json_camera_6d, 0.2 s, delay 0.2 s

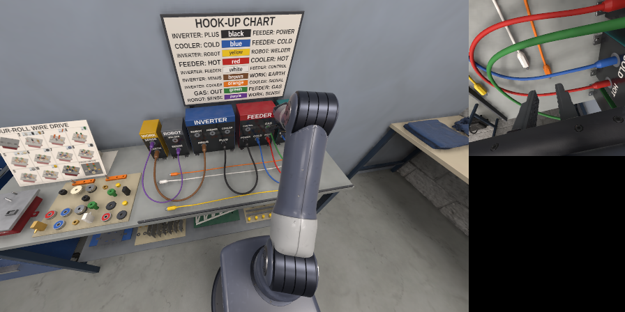R 299 -68 839, 41 54 73, -21 -73 65, 29. Base. Head -8 48. Camera 718, 0 -67 -74
{"arm": {"position": [0.299, -0.068, 0.839], "rotation": [-0.889, 0.421, 0.181, -0.210, -0.726, 0.654], "gripper": 0.029}, "base": [0.000, 0.000, 0.000], "head": [-0.140, 0.837]}

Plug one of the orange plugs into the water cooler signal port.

{"arm": {"position": [0.315, -0.046, 0.868], "rotation": [-0.889, 0.421, 0.181, -0.211, -0.726, 0.654], "gripper": 0.029}, "base": [0.000, 0.000, 0.000], "head": [-0.140, 0.837]}
